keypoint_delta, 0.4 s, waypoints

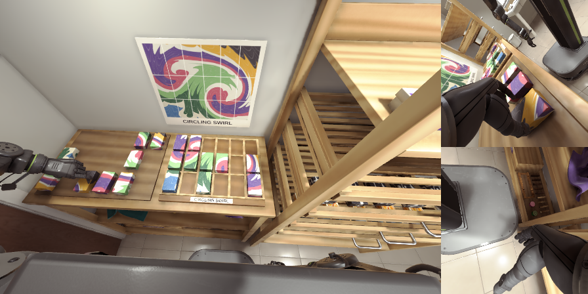R 219 975 -54, 32 80 -51, -43 60 68, 81, tips 13 -10 103, 18 89 104, 3 90 105, -11 90 102, -24 88 86. L -532 569 279, 1 98 21, -100 0 2, 35, tips 13 -7 105, 12 -71 105, 5 -37 62, -8 -33 55, -18 -33 50. Base. Camera 1488, 0 80 60, 100 0 0

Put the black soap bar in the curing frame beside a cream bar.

R500500500t500500500i500500500r500500500l500500500 L499510499495499500504500500t500504500i500496500m500500500r500499500l500500500 B500500500
